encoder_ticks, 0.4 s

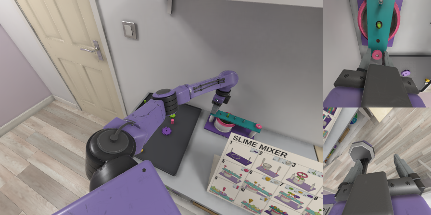R joints 170 -19 -34 129 44 -65 -31, 348 -376 305, 0 0 -100, 0 -100 0, 94. L joints 69 35 121 47 -79 -111 -25, 647 373 121, 0 0 -100, -93 -36 0, 35. Torso joints 756. Base. Head 58 46. Camera 93 68 713, 37 59 -72, 85 -53 0
3977,1832,1661,3521,2549,1310,1698,94,2832,2445,3420,2588,1152,786,1763,35,756,0,0,2048,2708,2574

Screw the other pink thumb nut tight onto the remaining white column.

3979,1832,1661,3520,2549,1308,1699,94,2849,2448,3386,2580,1177,798,2398,35,755,0,0,2048,2707,2575
